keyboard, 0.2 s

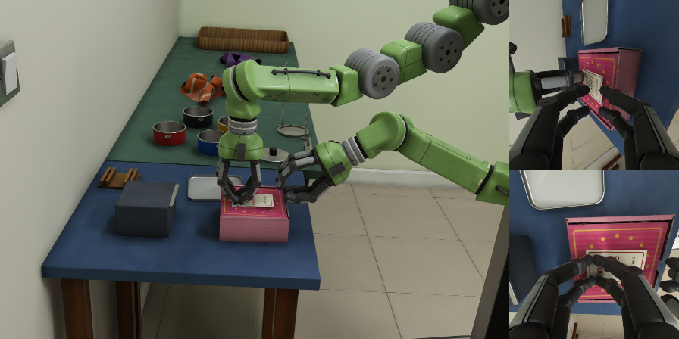R -7 580 1129, -2 100 -1, 100 2 3, 0, tips 19 -8 146, 18 4 146, -18 8 146, -18 -4 146. L 95 556 1131, -84 54 -2, 54 84 1, 14, tips 19 15 147, 18 -15 147, -18 -15 147, -18 15 147. Base. Camera 652, 2 42 91, 100 -5 0

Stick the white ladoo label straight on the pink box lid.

R> d5 r7 w2 L> d12 r2 s14 x1
